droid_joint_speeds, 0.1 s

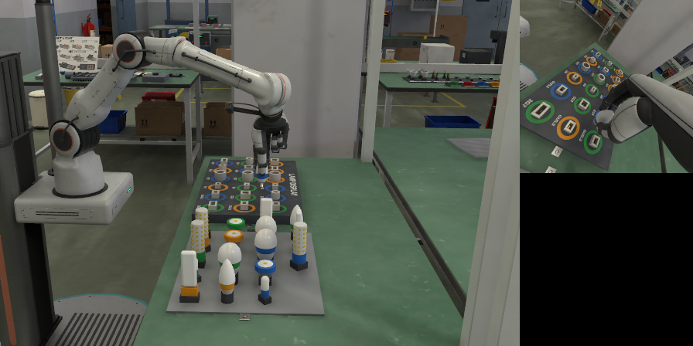R joints 17 34 73 1 106 -149, 641 -57 147, 0 0 -100, -4 100 0, 27, tips 21 42 176, 33 90 178, 9 89 178, -14 60 80, -31 59 72. Torso joints 418. Base. Camera 678 -1632 662, -3 95 -32, 100 3 1

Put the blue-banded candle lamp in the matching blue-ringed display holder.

[-0.35, 0.46, -0.69, -0.35, 0.42, -0.32, 0.91, 0.000, 0.000, 0.000, 0.000, 0.000, 0.000, 0.000, 0.000, 0.000, 0.000, 0.000, 0.000, 0.000, 0.000, 0.000, 0.000, 0.000, 0.000, 0.00]
